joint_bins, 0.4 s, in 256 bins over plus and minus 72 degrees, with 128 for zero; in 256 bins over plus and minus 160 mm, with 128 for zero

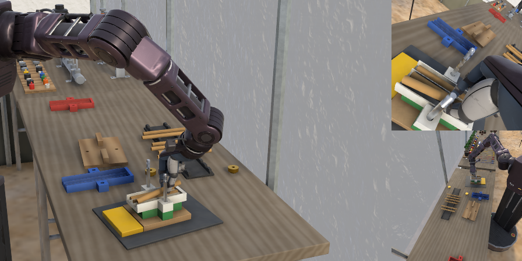R joints 68 127 -122 91 -30 62 64, 47 -475 83, -13 13 -98, 70 71 0, 1, tips 13 29 105, 13 49 106, 5 38 53, -8 36 47, -18 35 43. Torso joints 707. Base. Camera -1113 -845 676, 91 24 -35, 26 -97 2

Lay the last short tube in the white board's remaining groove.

130 127 125 127 129 127 127 9 127 117 131 126 140 132 128 128 128 128 128 128 128 128 128 128 128 128 128
